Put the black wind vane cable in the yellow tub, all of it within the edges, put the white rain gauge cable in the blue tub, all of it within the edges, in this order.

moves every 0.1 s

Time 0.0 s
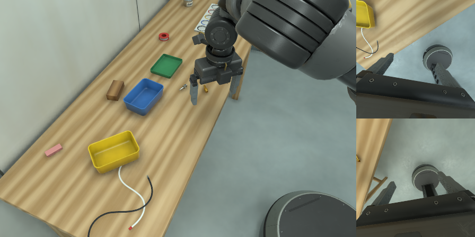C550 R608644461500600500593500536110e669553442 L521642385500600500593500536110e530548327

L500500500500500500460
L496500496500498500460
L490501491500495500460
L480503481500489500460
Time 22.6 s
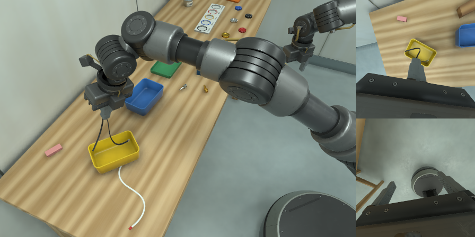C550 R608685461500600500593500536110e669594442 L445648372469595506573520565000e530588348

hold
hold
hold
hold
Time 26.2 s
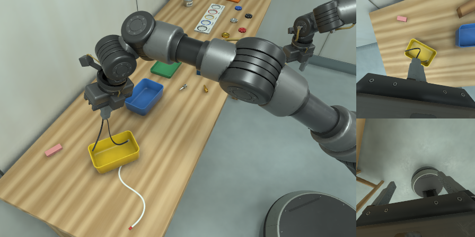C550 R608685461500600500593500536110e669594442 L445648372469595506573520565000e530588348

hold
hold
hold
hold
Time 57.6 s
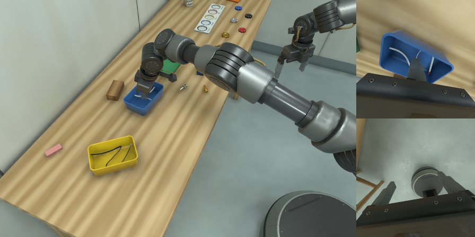C550 R608685461500600500593500536110e669594442 L463696437478597513476507403000e528617386

L500512500503487496500e499508502
L501506499
L501501500500498499500
hold
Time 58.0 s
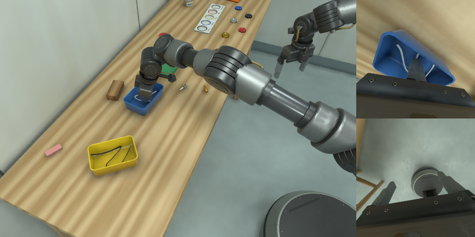C550 R608685461500600500593500536110e669594442 L463699437480597513488510401000e528619386

hold
hold
L501500500501500500530
hold
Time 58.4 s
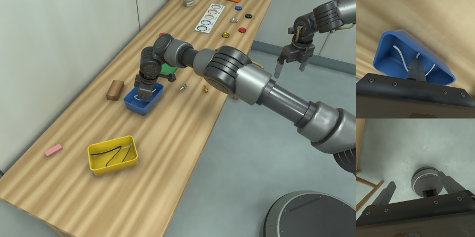C550 R608685461500600500593500536110e669594442 L463699437480597513488511401000e528619386

hold
hold
hold
hold
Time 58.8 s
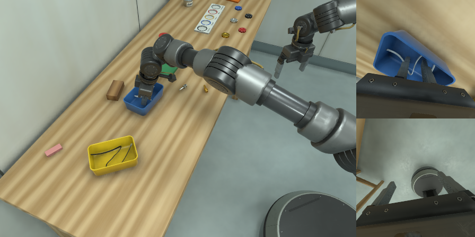C550 R608685461500600500593500536110e669594442 L463699437480597513488511401030e528619386

hold
hold
L501491500
L502481499
L503467498
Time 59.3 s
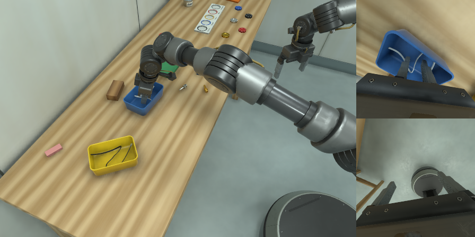C550 R608686461500600500593500536110e669594442 L463696437480597513488511401030e528617386

L506458496
L511453494
L516452491
L520453486
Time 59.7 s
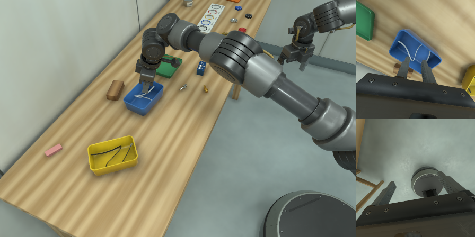C550 R608685461500600500593500536110e669594442 L467678434480597514488511401030e531604381

L523457484
L520467486
L514478491
L506490496499500500500
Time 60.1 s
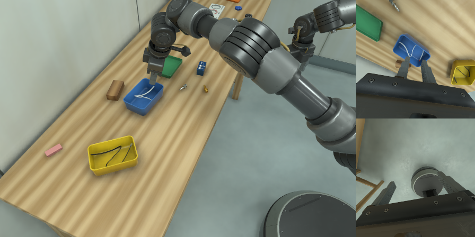C550 R608685461500600500593500536110e669594442 L475664429480597514488512401030e534591372

L502497499
hold
hold
hold
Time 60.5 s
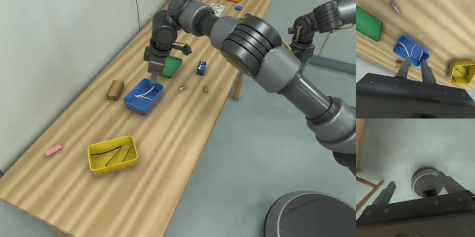C550 R608685461500600500593500536110e669594442 L475663429480597513488511401030e534591372

hold
hold
hold
hold
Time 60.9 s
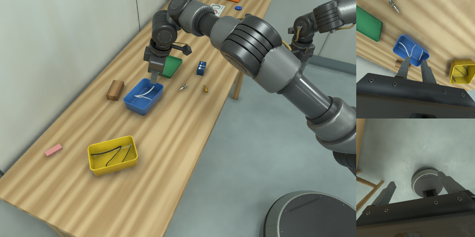C550 R608685461500600500593500536110e669594442 L475663429480597513488511401030e534591372

hold
hold
hold
hold
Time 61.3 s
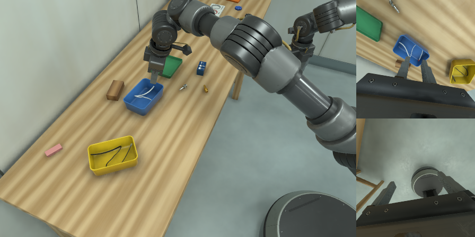C550 R608685461500600500593500536110e669594442 L475663429480597513488511401030e534591372

done
